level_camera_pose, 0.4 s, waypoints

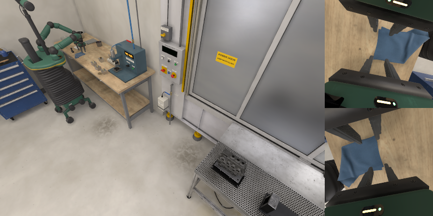R -1332 1294 2572, -10 100 1, 68 6 73, 40. L -1411 1282 2636, 3 100 -9, -68 -5 -73, 40. Base. Camera 1442, -1 72 69, 100 1 0
R167823893490600501568506573040 L147820909503600491432495427040 B500500500

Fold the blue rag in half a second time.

R166824895490599502562505578040 L148824908504599491438496422040
